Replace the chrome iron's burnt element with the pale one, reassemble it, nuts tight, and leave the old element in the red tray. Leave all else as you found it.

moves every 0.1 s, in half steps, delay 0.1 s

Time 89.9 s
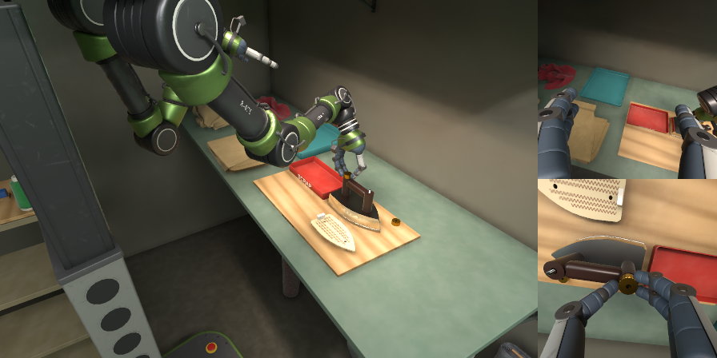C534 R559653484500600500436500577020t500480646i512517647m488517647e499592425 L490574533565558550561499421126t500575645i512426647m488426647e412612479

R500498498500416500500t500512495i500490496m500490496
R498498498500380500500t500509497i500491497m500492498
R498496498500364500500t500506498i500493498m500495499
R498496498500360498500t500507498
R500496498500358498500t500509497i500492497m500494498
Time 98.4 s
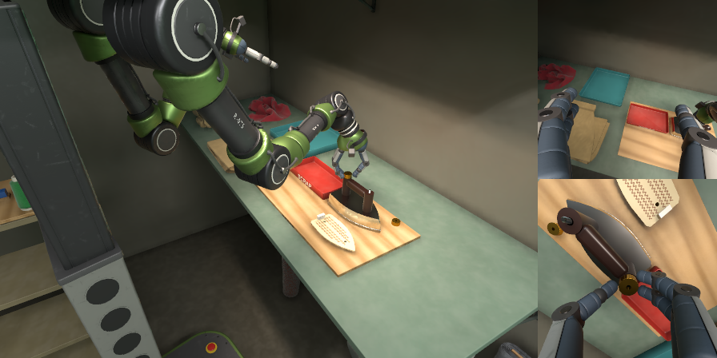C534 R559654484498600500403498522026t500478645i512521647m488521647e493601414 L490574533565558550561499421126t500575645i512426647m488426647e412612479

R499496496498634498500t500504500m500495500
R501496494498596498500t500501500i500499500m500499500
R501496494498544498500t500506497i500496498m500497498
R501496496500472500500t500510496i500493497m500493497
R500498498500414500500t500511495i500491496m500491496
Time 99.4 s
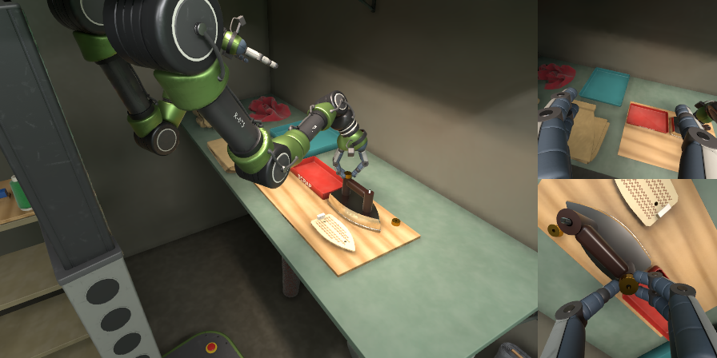C534 R559654484499600499400499504017t500482645i512516646m488516646e493601415 L490574533565558550561499421126t500575645i512426647m488426647e412612479

R498496500502366498500t500507497i500494497m500494498
R500496498502404498500t500502499i500498499m500498499
R500496498504456499500t500499500i500501500m500501500
R500496498502526498500t500498500i500502500m500502500
R501498496502584500500t500497500i500503500m500503500
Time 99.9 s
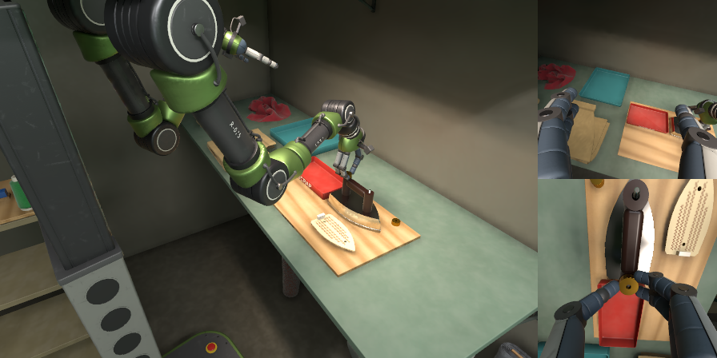C534 R559653484500600499421499439019t500481645i512517646m488517646e491605406 L490574533565558550561499421126t500575645i512426647m488426647e412612479

R498498498500622500500
R500500498500636500500t500498500
R500498498500640498500t500499500i500503500m500501500
R501498496500642498500t500502501i500497501m500497501
R498496498498642498500t500503501
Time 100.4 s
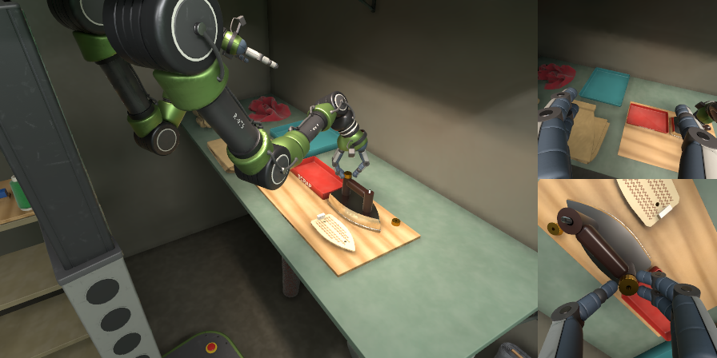C534 R559654484498600500403498522025t500478645i512521646m488520646e493601414 L490574533565558550561499421126t500575645i512426647m488426647e412612479

R499496496498634498500i500495500m500496500
R501496496498596498500t500505500i500496500m500496500
Rt500505498i500496498m500496498
R501496496498518500500t500509496i500493497m500493497
Rt500511495i500490496m500490496
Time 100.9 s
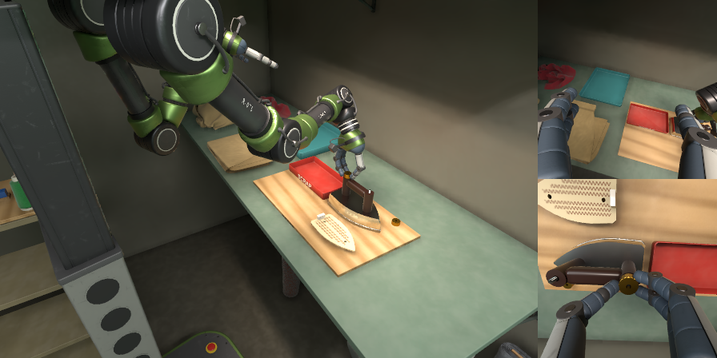C534 R559654483500600500442500581018t500482645i512517647m488517647e500591426 L490574533565558550561499421126t500575645i512426647m488426647e412612479

hold
Rt500511496i500489496m500489496
R500496498502476500500
R500496498502432500500
R500496498502392500500m500490497
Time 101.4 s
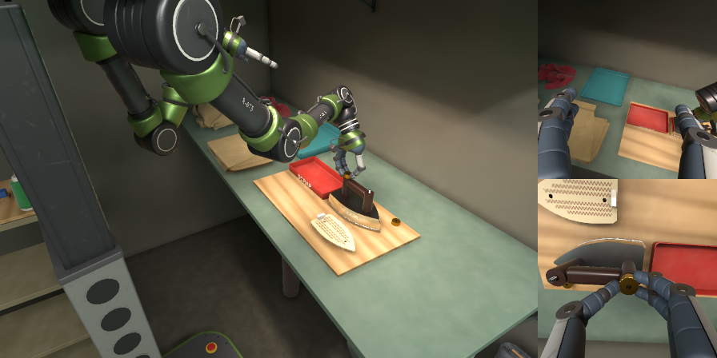C534 R559654484499600500437500578016t500483645i512516646m488516646e500591426 L490574533565558550561499421126t500575645i512426647m488426647e412612479

R500494498500370500500
R500496498500362498500
R500496498500360498500
R498496498500358498500
R498496500502358498500
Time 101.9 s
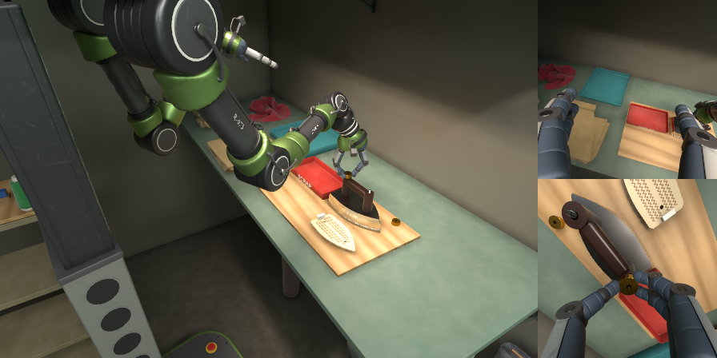C534 R559654484498600499400498494016t500483645i512516646m488516646e493602414 L490574533565558550561499421126t500575645i512426647m488426647e412612479

R500494498503384496500t500506498i500495498m500495498
R500494498503428496500t500501500i500501500m500501500
R500496498502492498500t500498500i500502500m500502500
R499496496502558500500t500497500i500502500m500502500
R499498496500606502500t500496500i500503500m500503500
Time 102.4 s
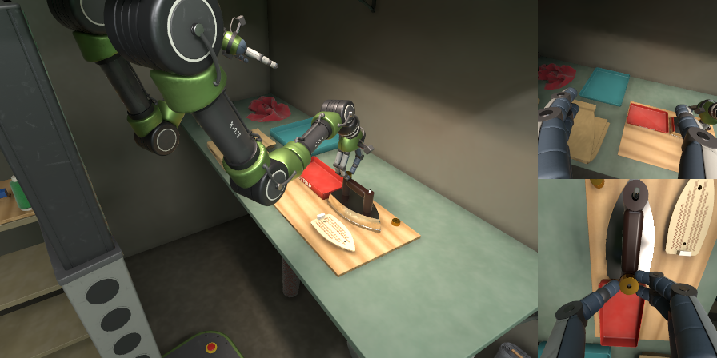C534 R559653484500600500418500442020t500481645i512518647m488518647e491606406 L490574533565558550561499421126t500575645i512426647m488426647e412612479

R499500496500630500500
R500500498500640498500
R500498498500642498500i500502500m500502500
R500496498498642498500t500504501i500494500m500494500
R499496496498642500500i500494500m500494500
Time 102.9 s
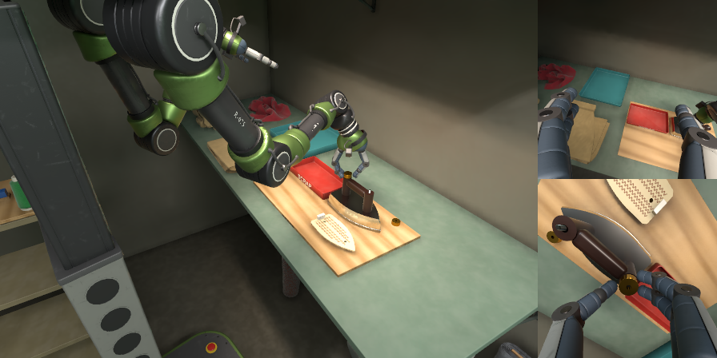C534 R559653484499600501406499533026t500478645i512521647m488521647e493600416 L490574533565558550561499421126t500575645i512426647m488426647e412612479

R499496496498616498500t500505500
R501496494498572498500t500503499i500498499m500498499
R501498496498508500500t500508497i500495498m500495498
R500498498500442500500t500512495i500491496m500491496
R500498498500394500500i500490496m500490496
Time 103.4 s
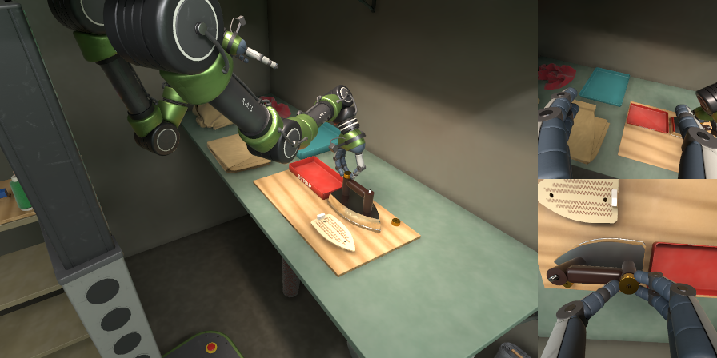C534 R559653484500600500437500577017t500482645i512517647m488516647e500591426 L490574533565558550561499421126t500575645i512426647m488426647e412612479

R500496498500370500500t500512495i500489496m500489496
R500496498500360500500t500510496i500491497m500491497
R500496498500358498500t500509497m500492498
R498496500502358498500t500510496m500492497
R498496500502360498500t500511496i500490497m500490497
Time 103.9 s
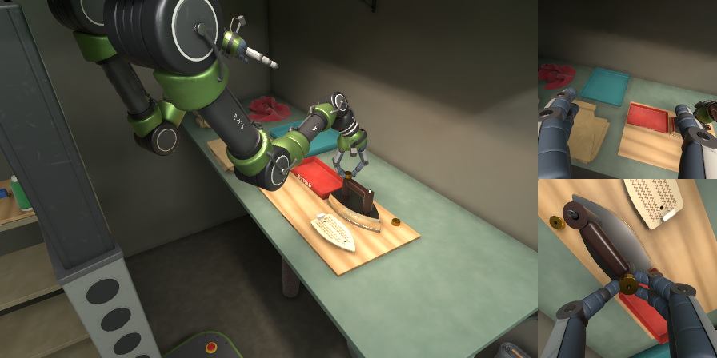C534 R559653484498600499400498494016t500483645i512516646m488516647e493602414 L490574533565558550561499421126t500575645i512426647m488426647e412612479

R500496498504384499500t500506498i500495498m500495498
R500496498504426499500t500501500i500501500m500501500
R500496498502490498500t500499500i500502500m500502500
R501496496500558500500t500497500i500503500m500503500
R499498496500606500500t500496500i500503500m500503500
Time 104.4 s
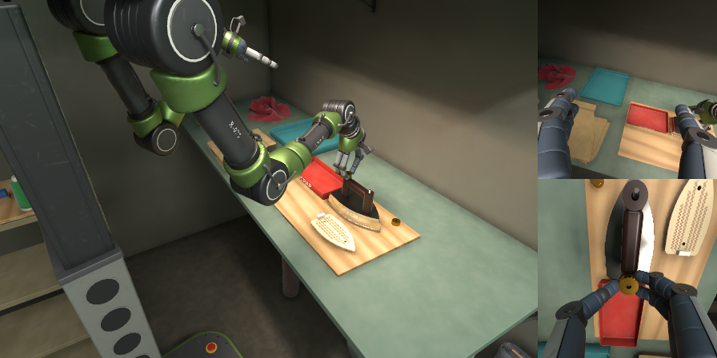C534 R559653484500600499419499442020t500481645i512518647m488518647e491605406 L490574533565558550561499421126t500575645i512426647m488426647e412612479

R498498498500632500500i500503500
R500498498500640498500m500502500
R500496498501642496500m500502500
R500498498499642496500t500505500i500495500m500495500
R498498498498642498500
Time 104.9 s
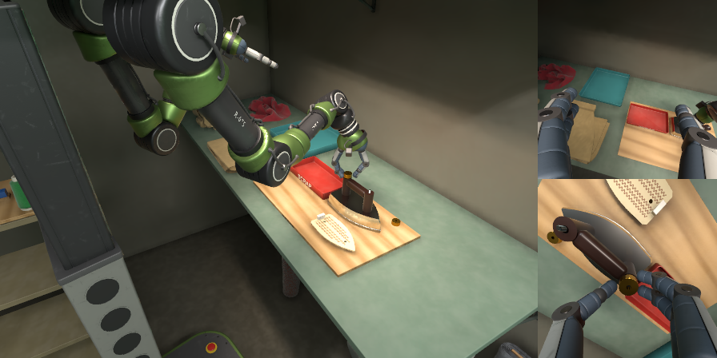C534 R559653483499600500406499533026t500478645i512521647m488521647e494600416 L490574533565558550561499421126t500575645i512426647m488426647e412612479

R501496496498616498500t500505500i500495500
R501496494498572500500t500502499i500499499m500498499
Rt500507497i500496498m500496498
R499496496500510500500t500511495i500492496m500492496
Ri500490496m500490496
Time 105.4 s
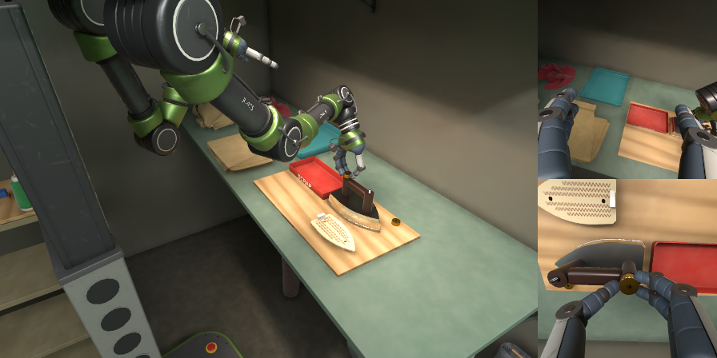C534 R559653483500600500443500582018t500483645i512518646m488517647e500591426 L490574533565558550561499421126t500575645i512426647m488426647e412612479

Rt500511496m500490496
R498496498500492500500i500490497m500490497
R500496498500454500500
R500496500502410500500
R500496498502378500500
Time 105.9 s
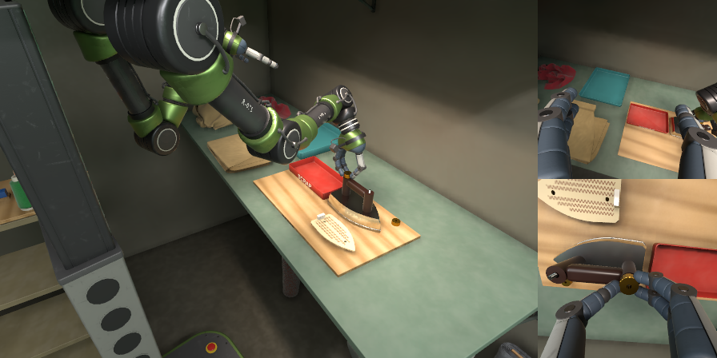C534 R559653484499600500432500573016t500483644i512517646m488516646e500592425 L490574533565558550561499421126t500575645i512426647m488426647e412612479

R500496498500364498500
R500496498500360498500
R498496500500360498500
R498496500500358498500
R498496500502366498500t500508497i500493497m500493497
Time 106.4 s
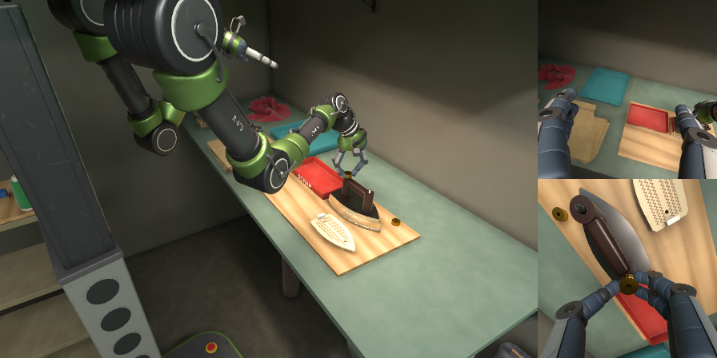C534 R559653484498600499401498484016t500483645i512516646m488516646e492602412 L490574533565558550561499421126t500575645i512426647m488426647e412612479

R498496498502404498500t500503499i500498499m500498499
R500496498504456499500t500499500i500501500m500501500
R499496496502526500500t500498500i500502500m500502500
R501498496500586500500t500497500i500503500m500503500
R499498496500622500500i500503500m500503500
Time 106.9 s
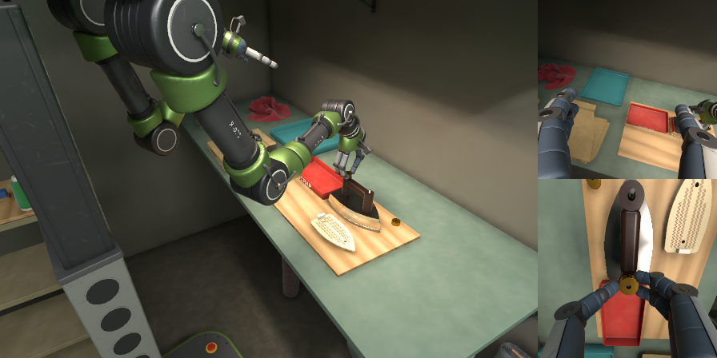C534 R559653484499600500415499447021t500481645i512518646m488518647e491605406 L490574533565558550561499421126t500575645i512426647m488426647e412612479

R500498498500636498500t500498500
R500498498500640498500
R500498498498642498500t500503501i500496500m500496500
R498498498498642498500m500495500
R501496496498634498500t500504500i500495500m500495500
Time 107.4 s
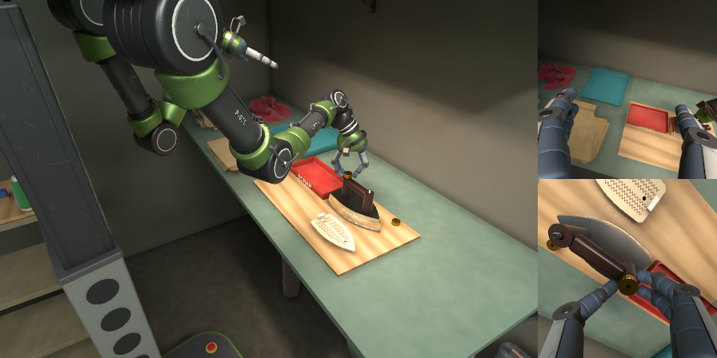C534 R559653484499600500409499542022t500480645i512519646m488519647e494599417 L490574533565558550561499421126t500575645i512426647m488426647e412612479

R501496494498596498500t500501500i500499500m500499500
R499496494498544500500t500506498i500497499m500497499
R501496496500472500500t500510496i500493497m500493497
R500498498500414500500t500512495i500491496m500490496
R500496498500378500500
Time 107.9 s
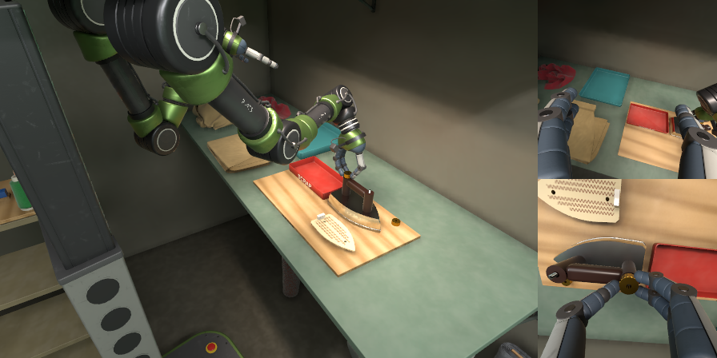C534 R559653484499600500432500573017t500483645i512517646m488516646e499592425 L490574533565558550561499421126t500575645i512426647m488426647e412612479

R498496498500364500500t500511496i500490497m500490497
R498496500500360498500
R498496500502360498500
R498496500502358498500
R498496498502366498500t500509497i500493498m500493498
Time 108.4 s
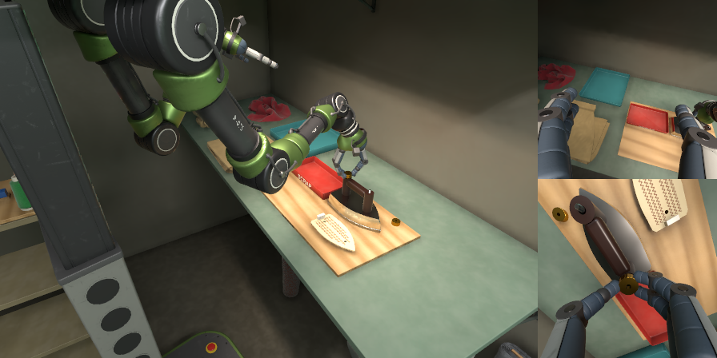C534 R559653484498600499401498484016t500483645i512516646m488515646e492602412 L490574533565558550561499421126t500575645i512426647m488426647e412612479

R500496498503404496500t500503499i500498499m500498499
R500496498504456499500t500499500i500501500m500501500
R500496498502526500500t500498500i500502500m500502500
R501498496502584500500t500497500i500503500m500503500
R500498498500622500500t500497500i500503500m500503500
